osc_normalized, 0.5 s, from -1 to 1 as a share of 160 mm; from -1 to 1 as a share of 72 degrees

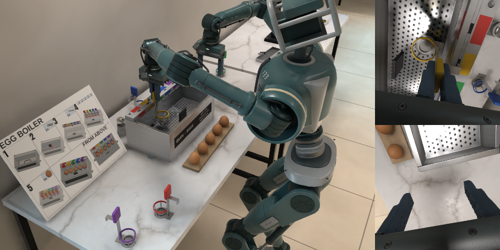R 400 -179 220, 0 1 -100, 99 -15 0, 80. L 540 62 195, -1 0 -100, 99 -15 -1, 9. Base. Camera -84 1220 1005, 31 -75 -59, -92 -38 -1

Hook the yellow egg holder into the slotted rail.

[0.000, 0.000, 0.000, 0.000, 0.000, 0.000, -0.45, 0.011, 0.005, -0.036, 0.000, 0.000, 0.000, 1.00, 0.000, 0.000, 0.000]
